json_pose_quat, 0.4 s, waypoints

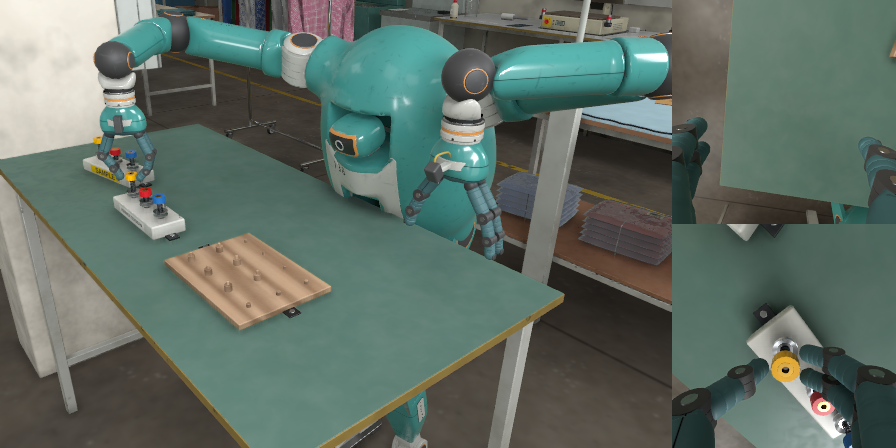R 488 -339 84, 0 0 -100, -74 67 0, 26, tips 0 -22 145, 12 21 146, -12 21 146. L 352 361 139, 0 0 -100, 0 -100 0, 126, tips 0 75 145, 12 -74 147, -12 -74 147. Camera 1068 763 531, -67 -60 -43, -67 74 2
{"right": {"position": [0.488, -0.339, 0.084], "rotation": [0.000, -0.404, 0.915, 0.001], "gripper": 0.026, "thumb": [0.000, -0.022, 0.145], "index": [0.012, 0.021, 0.146], "middle": [-0.012, 0.021, 0.146]}, "left": {"position": [0.352, 0.361, 0.139], "rotation": [0.000, 1.000, 0.000, 0.000], "gripper": 0.126, "thumb": [0.000, 0.075, 0.145], "index": [0.012, -0.074, 0.147], "middle": [-0.012, -0.074, 0.147]}}

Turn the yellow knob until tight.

{"right": {"position": [0.489, -0.338, 0.084], "rotation": [0.002, -0.682, 0.731, 0.000], "gripper": 0.019, "thumb": [0.000, -0.017, 0.144], "index": [0.012, 0.017, 0.146], "middle": [-0.012, 0.018, 0.146]}}
